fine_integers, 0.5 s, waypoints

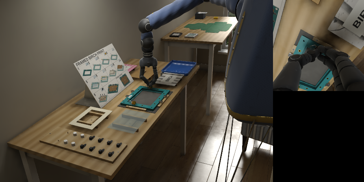R 610 -544 58, -1 1 -100, -97 -23 1, 0, tips 0 -8 176, 15 6 178, -15 7 178. Base. Camera 228 1042 773, 26 -87 -43, -96 -26 -6
60992,-54369,5752,24683,-19431,-184,0,0,-769,17616,1517,633,17756,-1517,655,17753,0,0,0

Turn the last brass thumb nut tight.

60633,-54036,5609,30543,-7382,-105,33,0,-786,17677,1517,622,17722,-1517,546,17815,1,2,-3
